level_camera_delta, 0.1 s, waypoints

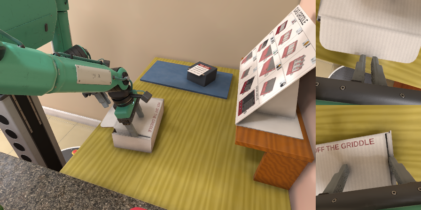R -73 523 563, 28 95 10, -18 15 -97, 80. L -207 510 671, 41 91 -9, -19 -1 -98, 12. Base. Camera 617, 0 61 79, 100 0 0

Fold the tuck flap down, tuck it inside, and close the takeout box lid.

R499508500501500500500 L495522512502500508500 B500500500
